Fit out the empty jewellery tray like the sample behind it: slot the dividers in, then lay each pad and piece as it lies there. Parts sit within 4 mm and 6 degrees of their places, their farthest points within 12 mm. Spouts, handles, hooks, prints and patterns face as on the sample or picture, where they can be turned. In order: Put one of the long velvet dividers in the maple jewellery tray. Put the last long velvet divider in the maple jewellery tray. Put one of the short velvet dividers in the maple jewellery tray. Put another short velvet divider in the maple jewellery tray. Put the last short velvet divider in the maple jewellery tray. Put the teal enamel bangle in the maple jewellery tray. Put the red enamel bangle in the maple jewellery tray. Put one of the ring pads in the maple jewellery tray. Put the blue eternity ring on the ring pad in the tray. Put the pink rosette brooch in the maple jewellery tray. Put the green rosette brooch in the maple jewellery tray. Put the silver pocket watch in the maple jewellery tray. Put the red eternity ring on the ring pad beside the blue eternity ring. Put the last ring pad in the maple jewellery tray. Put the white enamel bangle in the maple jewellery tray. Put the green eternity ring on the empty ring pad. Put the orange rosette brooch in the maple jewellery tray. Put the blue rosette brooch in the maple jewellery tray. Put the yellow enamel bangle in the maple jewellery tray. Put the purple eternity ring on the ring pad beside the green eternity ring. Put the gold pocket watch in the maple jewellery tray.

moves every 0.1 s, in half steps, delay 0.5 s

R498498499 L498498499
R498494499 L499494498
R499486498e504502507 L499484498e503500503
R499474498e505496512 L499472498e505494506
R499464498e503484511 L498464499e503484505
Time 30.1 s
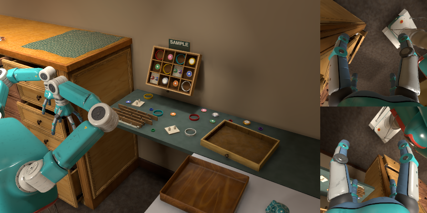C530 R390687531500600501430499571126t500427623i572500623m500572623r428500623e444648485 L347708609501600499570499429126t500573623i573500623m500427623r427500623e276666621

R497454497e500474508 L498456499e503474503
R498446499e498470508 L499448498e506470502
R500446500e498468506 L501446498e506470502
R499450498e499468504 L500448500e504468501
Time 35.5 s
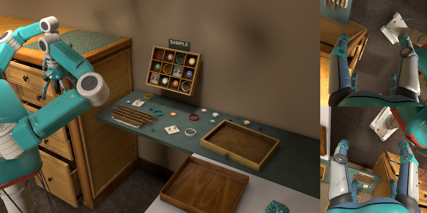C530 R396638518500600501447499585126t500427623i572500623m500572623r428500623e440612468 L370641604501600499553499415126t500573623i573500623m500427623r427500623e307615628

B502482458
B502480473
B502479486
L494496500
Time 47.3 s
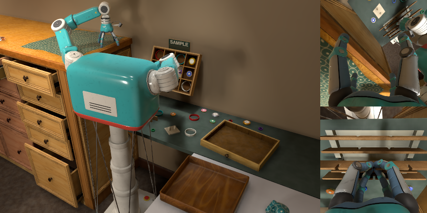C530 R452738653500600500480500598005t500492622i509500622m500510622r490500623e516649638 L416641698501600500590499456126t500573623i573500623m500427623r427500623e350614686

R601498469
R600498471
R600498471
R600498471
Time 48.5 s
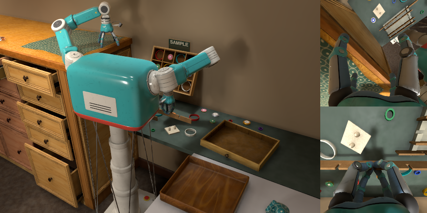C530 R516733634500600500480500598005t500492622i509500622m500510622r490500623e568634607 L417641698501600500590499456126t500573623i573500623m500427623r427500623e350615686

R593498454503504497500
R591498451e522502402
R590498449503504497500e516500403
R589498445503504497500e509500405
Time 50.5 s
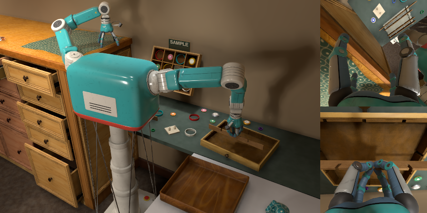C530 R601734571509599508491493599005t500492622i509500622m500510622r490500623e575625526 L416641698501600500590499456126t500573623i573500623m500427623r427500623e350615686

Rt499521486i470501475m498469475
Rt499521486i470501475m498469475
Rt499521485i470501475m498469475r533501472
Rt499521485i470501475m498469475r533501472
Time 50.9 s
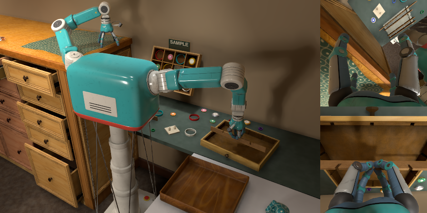C530 R602735569510599507491493599005t500492622i509500622m500510622r490500623e575625526 L416641698501600500590499456126t500573623i573500623m500427623r427500623e350615686

Rt499521486i470501475m498469475r533501472
R501498498t499521486i470501475m498469475r533501472
R503500497501500498500t499521486i470501475m498469475r533501472
R504504495501500496500t499521486i470501475m498469475r533501472
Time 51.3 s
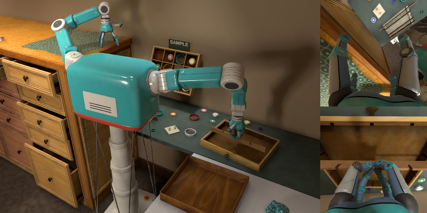C530 R602735569510599507491493599005t500492623i509500622m500510622r490500623e575625526 L416641698501600500590499456126t500573623i573500623m500427623r427500623e350615686

R504506493500500494500t499521486i470501475m498469475r533501472
R504508495t499521486i470501475m498469475r533501472
R501508498499500496500t499521486i470501475m498469475r533501472
R499508498t499521486i470501475m498469475r533501472
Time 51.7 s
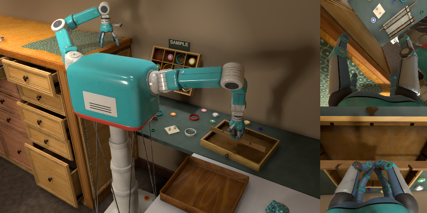C530 R602735569510599508491493599005t500492623i509500622m500510622r490500623e575626526 L416641698501600500590499456126t500573623i573500623m500427623r427500623e350615686

R497504497500498500500t499521486i470501475m498469475r533501472
R497502495500496500500t499521485i470501475m498469475r533501472
R496502501500498500500t499521486i470501475m497469475r533501473
R496502505501502502500t499521485i470501475m497469475r533501472
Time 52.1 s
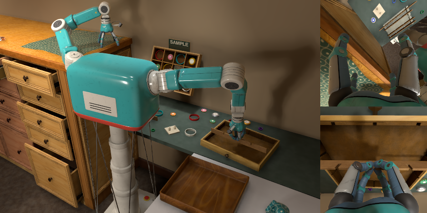C530 R603737568513599507491494599005t500492623i509500622m500510622r490500623e575626527 L416641698501600500590499456126t500573623i573500623m500427623r427500623e350615686

R499504504503502505500t499521485i470501475m497469475r533501472
R500506500505500506500t499521486i470501475m497469475r533501473
R497504497505502504500t499521486i470501475m497469475r533501473
R495502494501504502500t499520486i470501475m497469475r533501473
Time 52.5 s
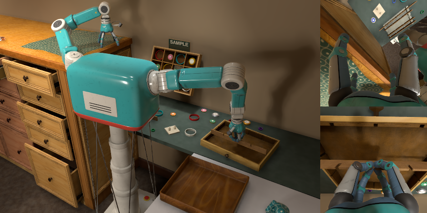C530 R603739568514599507489494599005t500491623i509500622m500510622r490500623e576626528 L416641698501600500590499456126t500573623i573500623m500427623r427500623e350615686

R499502498496502505500t499520486i470501475m497469475r533501473
R502504501489500509500t499520486i470501475m497469475r533501473
R504506501488498511500t499520486i470501475m497469475r533501472
R504508501491498508500t499520486i470501475m497469475r533501472
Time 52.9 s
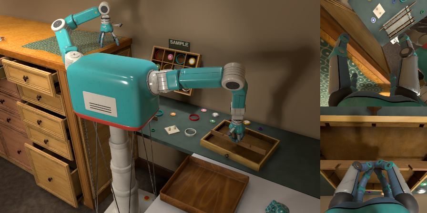C530 R603740568511599510490491599005t500492623i509500622m500510622r490500623e576627529 L416641698501600500590499456126t500573623i573500623m500427623r427500623e350615686

R502508501495500503500t499520486i470501475m497469475r533501472
R500508500498502501500t499520486i470501475m497469475r533501472
R500508500497502503500t499520486i470501475m497469475r533501472
R501508498t499520486i470501475m497469475r533501472
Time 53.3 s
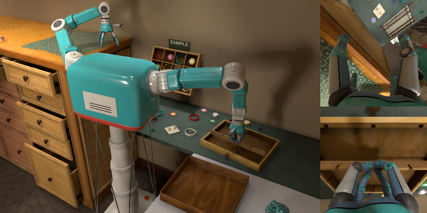C530 R603741568506600505491495600005t500492623i509500622m500510622r490500623e578628532 L416641698501600500590499456126t500573623i573500623m500427623r427500623e350615686

R501508498t499520486i470501475m497469475r533501472
R499508498t499520486i470501475m497469475r533501472
R499508498t499520486i470501475m497469475r533501472
R498508499t499520486i470501475m497469475r533501472
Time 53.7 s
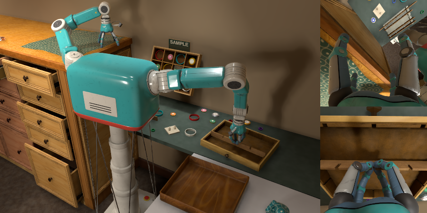C530 R603744569503600502492499600005t500492623i509500622m500510622r490500623e580630536 L416641698501600500590499456126t500573623i573500623m500427623r427500623e350615686

R498506499t499520486i470501475m497469475r533501472
Rt499520486i470501475m497469475r533501472
Rt499520486i470501475m497469475r533501472
Rt499520486i470501475m497469475r533501472
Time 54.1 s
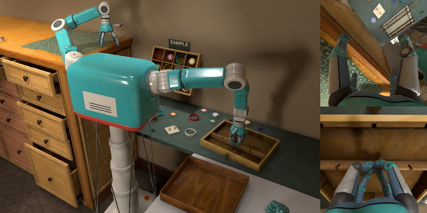C530 R603746569502600501492499600005t500492623i509500622m500510622r490500623e580631537 L416641698501600500590499456126t500573623i573500623m500427623r427500623e350615686

Rt499516490i476501482m498475482r527501480
R501498498t500506497i491500495m499491495r510500495
Rt500499500i501500500m500501500r499500500
Rt500498500i502500500m500502500r498500500
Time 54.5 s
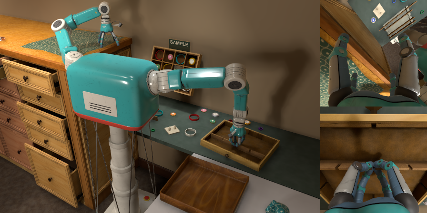C530 R603747569502600501492499600005t500492623i509500622m500510622r490500623e581631538 L416641698501600500590499456126t500573623i573500623m500427623r427500623e350615686

Rt500497500i503500500m500503500r497500500
Rt500496500i504500500m500504500r496500500
Rt500494500i506500500m500506500r495500500
R498496499t500495500r495500499
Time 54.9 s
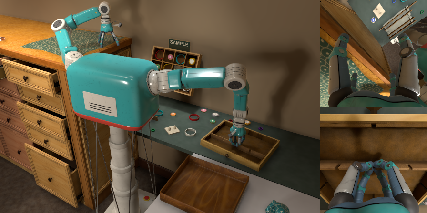C530 R603747569502600501492499600007t500491623i510500623m500511623r490500623e581631538 L416641698501600500590499456126t500573623i573500623m500427623r427500623e350615686

Rm500502500r497500499
R500494500t500499500r499500500
R500478500
R494460505
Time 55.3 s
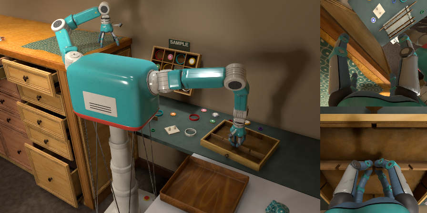C530 R603747569502600501492499600014t500487623i513500623m500515623r486500624e581632538 L417641698501600500590499456126t500573623i573500623m500427623r427500623e350615686

R478452525500498500500
R459452548
R443466567500496500500
R431482574
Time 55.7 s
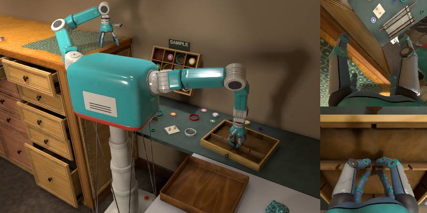C530 R603746568502600501492500600022t500483623i517500623m500518623r482500623e580631536 L417641698501600500590499456126t500573623i573500623m500427623r427500623e350615686

R424492576499496502500
R420496575499496502500
R417498570500496500500
R416498567500496500500
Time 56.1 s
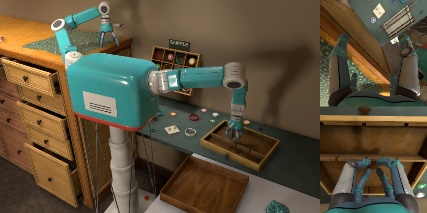C530 R597737576502600501491499600021t500483623i518500623m500517623r482500623e578627534 L416641698501600500590499456126t500573623i573500623m500427623r427500623e350615686

R415498565
R413498562499498502500
R412498560499496502500
R410496559499496502500e498520593
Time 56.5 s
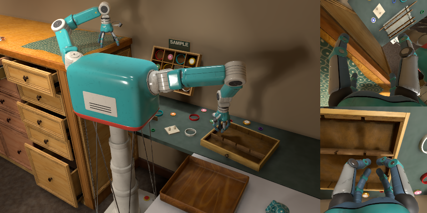C530 R580736593502600501487500599021t500483623i518500623m500517623r482500623e582630545 L416641698501600500590499456126t500573623i573500623m500427623r427500623e350615686

R407496556499496502500e493518596
R408498552500496500500e487522596
R406498552500496500500
R406498552
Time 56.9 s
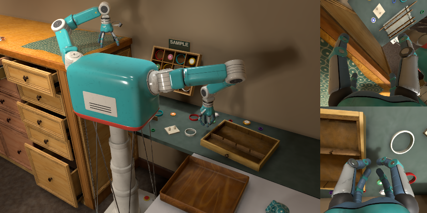C530 R562736607501600500485500599021t500483623i518500623m500518623r482500623e584635561 L416641698501600500590499456126t500573623i573500623m500427623r427500623e350615686

R406498550500498500500
R404498549
R404496549e446524593
R403496547e438516590
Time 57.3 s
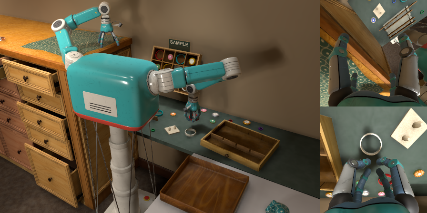C530 R541736620501600500482500598021t500483623i518500623m500517623r482500623e581639583 L417641698501600500590499456126t500573623i573500623m500427623r427500623e350614686

R403498547502498501500
R404498549
R404498549
R404498549
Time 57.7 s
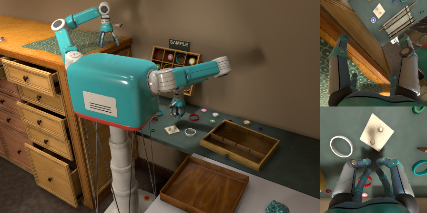C530 R520736632501600500481500598021t500483623i518500623m500517623r482500623e572645603 L417641698501600500590499456126t500573623i573500623m500427623r427500623e350615686

R404498549
R404496549e413516550
R404496551e408514544
R408498552e406516537
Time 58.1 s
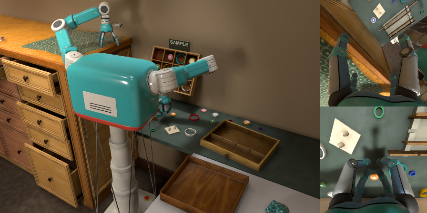C530 R499736643501600500480500598021t500483623i518500623m500518623r482500623e556650620 L417641698501600500590499456126t500573623i573500623m500427623r427500623e350615686

R415502550e408516530
R424504547
R447512532
R472520517
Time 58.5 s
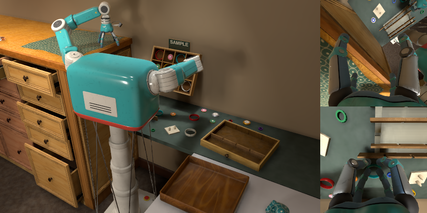C530 R481736653500600500480500598021t500483623i518500623m500517623r482500623e542653629 L417641698501600500590499456126t500573623i573500623m500427623r427500623e350615686

R490516505
hold
hold
R501498498
